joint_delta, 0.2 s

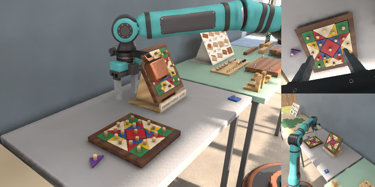R joints -31 16 80 0 84 -138, 712 394 175, -1 0 -100, -19 -98 0, 70. Base. Camera 268 1105 526, 44 -81 -39, -88 -48 1

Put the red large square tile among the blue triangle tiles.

R506510453498536494500 B500500500
